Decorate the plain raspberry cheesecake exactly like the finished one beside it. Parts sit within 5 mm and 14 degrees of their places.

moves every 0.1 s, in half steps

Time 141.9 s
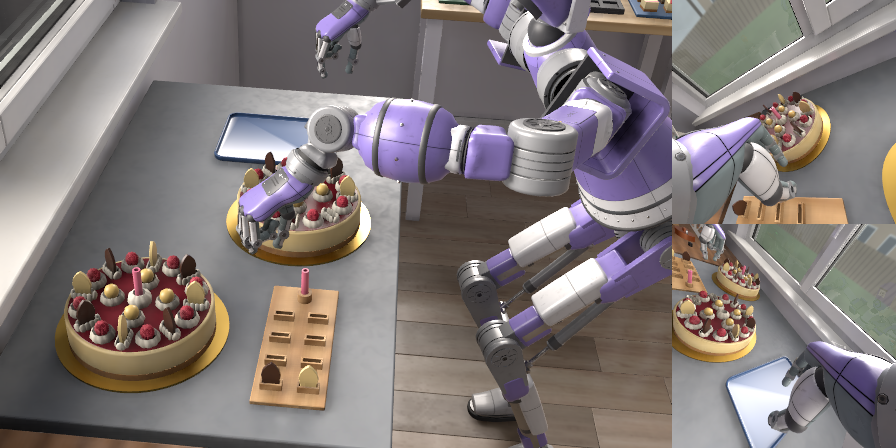C536 R506698649500600500410500456025t515519625i515575626m506543574r490540566e557665729 L479708514500600500591499540013t515473624i515433625m507457574r490460566e575657504

L505506447498464501500
L505506447500464500500
L507508446500462500500
L507508446498462501500e493494505
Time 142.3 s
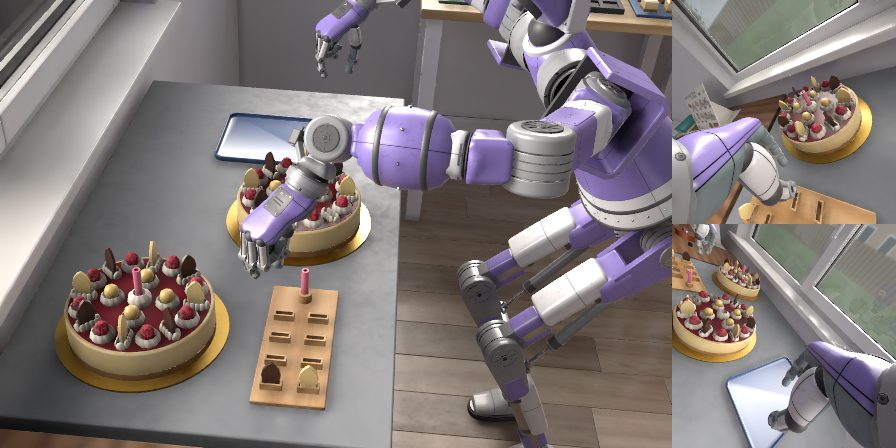C536 R506698649500600500410500456025t515519625i515575626m506543574r490540566e557665729 L481710503500600500577500564013t515473624i515433625m507457574r490460566e575658504

L505508447498464501500
L505508447500464500500
L508512448499462498500
L506512448500462500500
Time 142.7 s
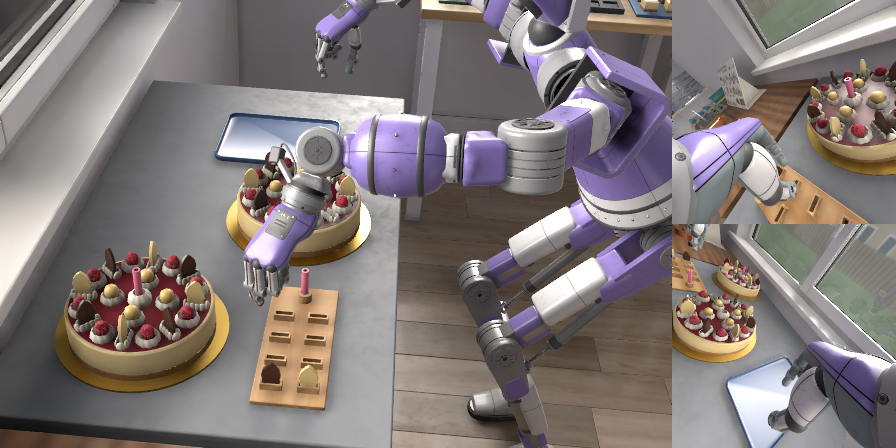C536 R506698649500600500410500456025t515519625i515575626m506543574r490540566e557665729 L482712491500600500555500583013t515473624i515433625m507457574r490460566e572657505

L506514448500464500500
L505514447498464501500
L506516448497464499500
L506520448499462498500e470508522
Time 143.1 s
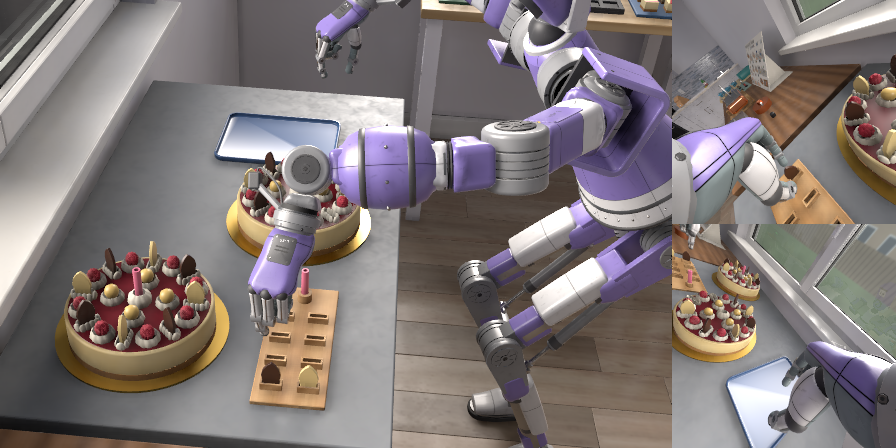C536 R506698649500600500410500456025t515519625i515575626m506543574r490540566e557665729 L484715479500600500530500595013t515473624i515433625m507457574r490460566e568660508

L505524451500464500500
L504528460498468501500
L505532473498476501500
L501520487498486501500
